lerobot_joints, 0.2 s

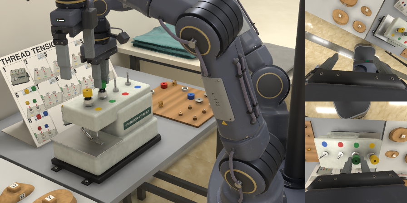R joints -6 36 26 74 -33 84 -132, 514 -96 242, 1 0 -100, 23 97 0, 24. L joints -16 14 4 62 -21 110 14, 424 223 430, 0 0 -100, 0 -100 0, 110. Torso joints 401. Base. Camera -12 1118 808, 27 -86 -43, -96 -28 -3
{"right_j1.pos": -5.9, "right_j2.pos": 35.8, "right_j3.pos": 25.9, "right_j4.pos": 74.3, "right_j5.pos": -32.6, "right_j6.pos": 84.0, "right_j7.pos": -131.5, "right_grip.pos": 22, "left_j1.pos": -16.1, "left_j2.pos": 13.8, "left_j3.pos": 4.2, "left_j4.pos": 62.2, "left_j5.pos": -21.1, "left_j6.pos": 109.9, "left_j7.pos": 14.0, "left_grip.pos": 100, "t1.pos": 400.7, "forward.pos": 0.0, "left.pos": 0.0, "turn_left.pos": 0.0}

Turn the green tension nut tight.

{"right_j1.pos": -8.9, "right_j2.pos": 35.2, "right_j3.pos": 20.9, "right_j4.pos": 74.3, "right_j5.pos": -30.1, "right_j6.pos": 83.0, "right_j7.pos": -108.5, "right_grip.pos": 13, "left_j1.pos": -16.1, "left_j2.pos": 13.8, "left_j3.pos": 4.2, "left_j4.pos": 62.2, "left_j5.pos": -21.1, "left_j6.pos": 109.9, "left_j7.pos": 14.0, "left_grip.pos": 100, "t1.pos": 400.6, "forward.pos": 0.0, "left.pos": 0.0, "turn_left.pos": 0.0}
